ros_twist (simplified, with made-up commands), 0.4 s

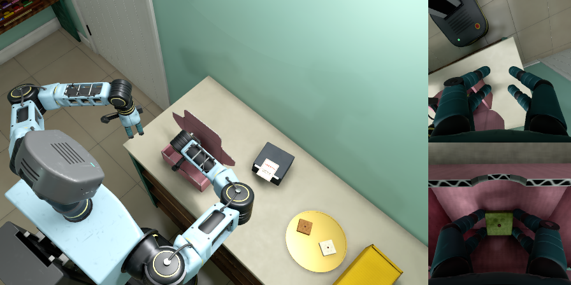R 471 19 22, 24 -1 -97, 7 100 0, 43, tips 18 -30 130, 19 29 131, -19 29 131, -19 -30 131. L 382 234 149, 0 -1 -100, 50 86 -1, 29, tips 19 22 131, 19 -23 131, -19 -23 131, -19 23 131. Base. Camera 54 -388 1270, 37 28 -89, 62 -79 1

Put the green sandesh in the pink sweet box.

right_twist: {linear: {x: 0.001, y: 0.000, z: 0.002}, angular: {x: 0.00, y: 0.00, z: 0.00}}
right_gripper: {position: 0.041}
right_thumb: {thumb_x: 0.000, thumb_y: -0.004, thumb_z: 0.001}
right_index: {index_x: 0.000, index_y: 0.009, index_z: 0.001}
right_middle: {middle_x: 0.000, middle_y: 0.011, middle_z: 0.002}
right_ring: {ring_x: 0.000, ring_y: -0.011, ring_z: 0.002}
left_twist: {linear: {x: 0.000, y: 0.000, z: 0.000}, angular: {x: 0.00, y: 0.00, z: 0.00}}
left_gripper: {position: 0.030}
left_thumb: {thumb_x: 0.000, thumb_y: 0.000, thumb_z: 0.000}
left_index: {index_x: 0.000, index_y: 0.000, index_z: 0.000}
left_middle: {middle_x: 0.000, middle_y: 0.000, middle_z: 0.000}
left_ring: {ring_x: 0.000, ring_y: 0.000, ring_z: 0.000}
cmd_vel: {linear: {x: 0.000, y: 0.000}, angular: {z: 0.000}}
